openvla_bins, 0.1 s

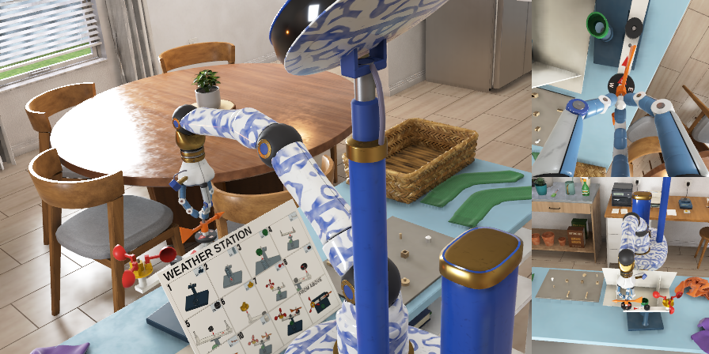R -164 90 1718, 10 91 39, -52 -29 80, 11, tips 0 -14 146, 12 7 146, -11 6 146. Base. Camera 1048, -10 -90 -43

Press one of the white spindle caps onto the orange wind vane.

128 129 129 128 128 128 0 128 128 128 128 128 128 128 128 128 128 128 128
